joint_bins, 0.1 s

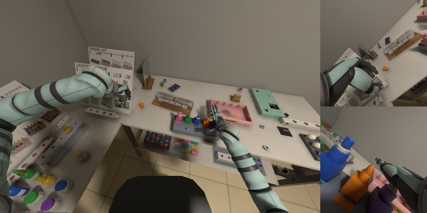R joints 0 26 -6 110 8 -50 55, 491 -321 53, 47 1 -88, 86 -24 45, 25, tips 47 87 63, 23 121 81, 4 129 86. L joints 62 62 -48 126 85 -101 95, 458 161 251, 0 0 -100, -99 17 0, 25, tips 13 -21 105, 20 -58 105, 5 -58 105. Torso joints 291. Base. Head 0 45. Camera 111 1 616, 65 0 -76, 0 -100 0

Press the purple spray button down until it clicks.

128 129 129 133 132 122 128 80 128 128 128 128 128 128 128 128 128 128 129 128 129 128 128 129 78 128 128 128 128 128 128 128 128 128 128 128 128 128 128 128
